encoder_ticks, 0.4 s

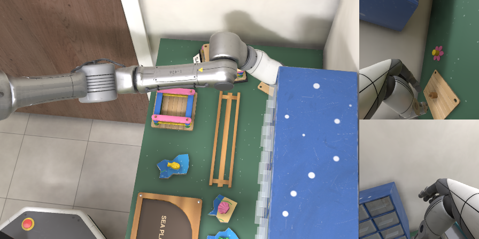R joints 69 59 -43 136 -144 90 -51, 580 -92 397, 53 58 -63, 81 -56 17, 104, tips 9 -10 133, 25 112 135, 7 113 135, -11 113 131. L joints 29 34 -1 71 28 -53 -44, 765 554 67, 30 50 -81, -85 53 0, 13, tips 15 -30 134, 16 -72 135, 7 -47 80, -11 -43 71. Torso joints 707. Base. Camera 649 -185 1348, -10 41 -90, 99 9 -7
2828,2721,1555,3596,411,3077,1465,104,9,-10,133,25,112,135,7,113,135,-11,113,131,2381,2431,2039,2859,2365,1450,1548,13,15,-30,134,16,-72,135,7,-47,80,-11,-43,71,707,0,0,2048

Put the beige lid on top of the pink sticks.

2827,2722,1556,3597,411,3076,1465,104,9,-10,133,25,112,135,7,113,135,-11,113,131,2421,2395,2037,2757,2266,1511,1612,13,16,-30,134,16,-71,135,7,-48,80,-11,-44,71,707,0,0,2048
